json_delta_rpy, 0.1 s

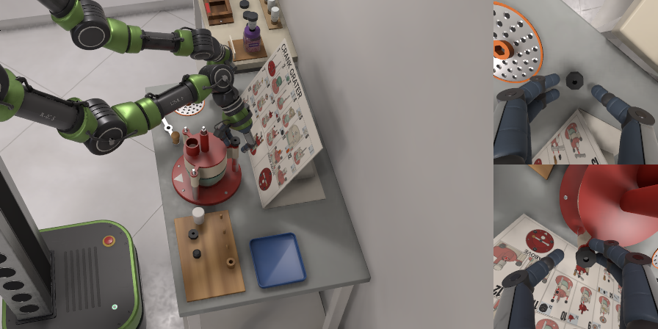R 614 -14 162, 0 1 -100, -66 75 0, 37, tips 0 -25 145, 12 26 147, -12 33 148. L 625 325 46, 0 0 -100, 87 49 0, 43, tips 0 30 145, 12 -30 147, -12 -30 147. Base. Camera 407 -1063 1570, 13 56 -82, 98 -20 2

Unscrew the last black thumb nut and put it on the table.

{"right": {"position": {"x": -9.4, "y": 12.3, "z": 0.2}, "grip": 0.23, "index": {"index_x": 0.0, "index_y": 1.1, "index_z": 0.3}}, "base": {"forward": 0.0, "left": -0.2, "turn_left": 0.0}}
